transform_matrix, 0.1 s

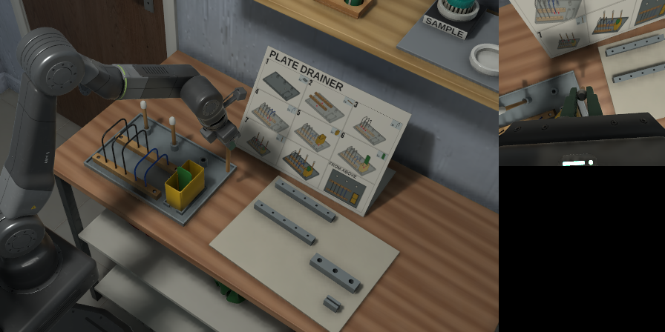R 569 -243 189, 34 -9 -93, -26 -97 0, 15. Base. Camera -339 -870 1429, 54 33 -77, 56 -83 4
matrix: 0.904 -0.255 0.344 0.569 -0.237 -0.967 -0.094 -0.243 0.356 0.003 -0.934 0.189; gripper: 0.015
base: 0.000 0.000 0.000

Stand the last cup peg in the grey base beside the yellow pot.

matrix: 0.903 -0.258 0.342 0.579 -0.242 -0.966 -0.089 -0.191 0.354 -0.003 -0.935 0.185; gripper: 0.000
